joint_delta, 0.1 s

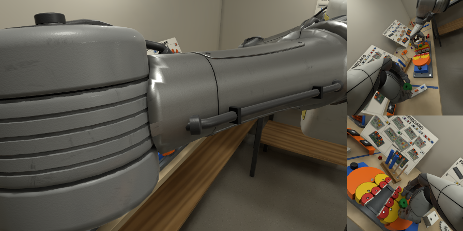R joints 56 42 -80 127 22 -87 91, 544 -56 80, 0 0 -100, 99 12 0, 34, tips 14 25 134, 26 76 135, 7 76 135, -11 44 70. L joints 55 88 -65 134 80 -40 8, 519 270 184, 0 0 -100, -58 81 0, 16, tips 16 -33 134, 26 -65 135, 7 -66 135, -11 -47 60. Torso joints 735. Base. Camera 98 682 533, 47 -76 -45, -85 -53 0

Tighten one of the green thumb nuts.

R502500502502503498500500t500501500i500499500m500500500r500500502 L500500500500500500500485t495484495i498508497m500507497r499501500
